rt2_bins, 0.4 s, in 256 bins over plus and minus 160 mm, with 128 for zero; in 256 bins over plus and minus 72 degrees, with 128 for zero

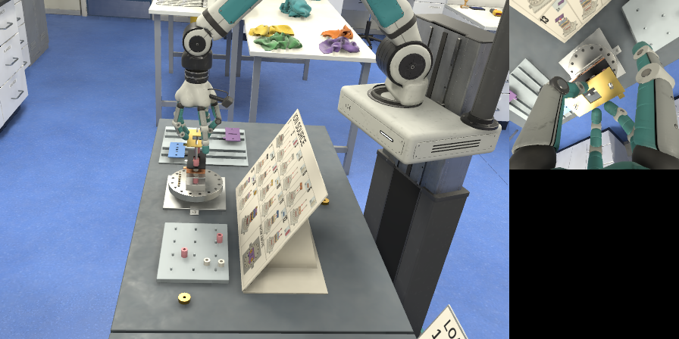R 568 -141 192, 0 0 -100, 95 -31 0, 39, tips 0 -28 147, 89 -29 145, 13 24 146, -12 24 146, -94 -31 144. Base. Camera 911 1026 793, -35 -79 -50, -93 37 8

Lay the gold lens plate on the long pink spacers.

0 129 128 126 128 128 128 217 128 128 128 128 128 128 128 128 128 128 128 128 128 128 128 128 128 128
